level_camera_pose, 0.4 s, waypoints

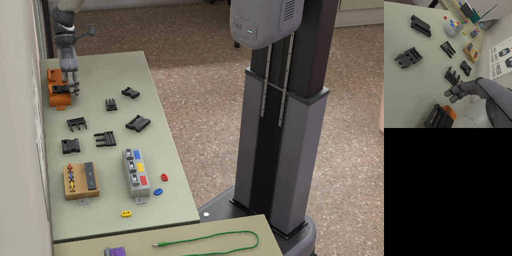R -318 1011 1569, -1 100 -2, 21 -1 -98, 68, tips 12 -1 105, 20 80 106, 5 80 106, -8 34 53. Base. Camera 1058, 2 59 80, 100 -3 0
R421753642499600498521499402068t500500500i500500500m500500500r500500500 B500500500

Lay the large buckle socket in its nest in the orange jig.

R423745625499600499521499402070t500499500i500501500m500501500r500500502
